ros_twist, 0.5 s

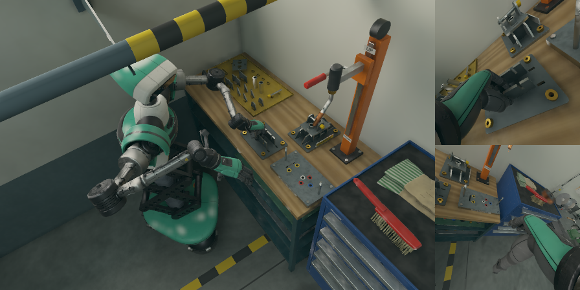R 420 -355 278, 0 0 -100, 100 0 0, 96, tips 15 -12 123, 21 106 124, 4 106 125, -13 107 122, -28 104 102. L 533 41 33, 2 2 -100, -84 -55 -3, 2, tips 15 -39 124, 25 -55 126, 6 -56 125, -10 -43 56, -22 -42 51. Base. Camera 503 -985 1217, -12 64 -76, 99 1 -15

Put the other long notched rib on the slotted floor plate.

right_twist: {linear: {x: 0.000, y: 0.000, z: 0.000}, angular: {x: 0.00, y: 0.00, z: 0.00}}
right_gripper: {position: 0.096}
right_thumb: {thumb_x: 0.000, thumb_y: 0.000, thumb_z: 0.000}
right_index: {index_x: 0.000, index_y: 0.000, index_z: 0.000}
right_middle: {middle_x: 0.000, middle_y: 0.000, middle_z: 0.000}
right_ring: {ring_x: 0.000, ring_y: 0.000, ring_z: 0.000}
right_little: {little_x: 0.000, little_y: 0.000, little_z: 0.000}
left_twist: {linear: {x: 0.000, y: 0.000, z: 0.000}, angular: {x: 0.00, y: 0.00, z: 0.00}}
left_gripper: {position: 0.011}
left_thumb: {thumb_x: -0.001, thumb_y: 0.009, thumb_z: -0.001}
left_index: {index_x: 0.001, index_y: -0.015, index_z: -0.001}
left_middle: {middle_x: 0.001, middle_y: -0.015, middle_z: -0.001}
left_ring: {ring_x: 0.000, ring_y: 0.000, ring_z: 0.000}
left_little: {little_x: 0.000, little_y: 0.000, little_z: 0.000}
cmd_vel: {linear: {x: 0.000, y: 0.000}, angular: {z: 0.000}}
